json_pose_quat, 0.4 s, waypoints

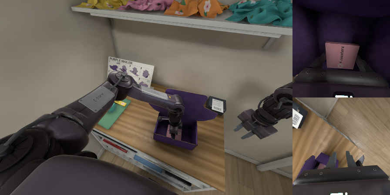R 528 -282 218, 0 1 -100, -73 -69 0, 30. L 497 2 28, 2 -16 -99, 99 16 0, 94. Base. Camera 129 32 723, 61 29 -74, 43 -90 0
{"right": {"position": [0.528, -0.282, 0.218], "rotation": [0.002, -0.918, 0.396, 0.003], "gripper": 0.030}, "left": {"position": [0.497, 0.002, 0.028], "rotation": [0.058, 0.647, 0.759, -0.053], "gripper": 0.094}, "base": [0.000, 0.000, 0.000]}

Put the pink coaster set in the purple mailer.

{"left": {"position": [0.496, 0.003, 0.019], "rotation": [0.059, 0.647, 0.759, -0.049], "gripper": 0.106}}
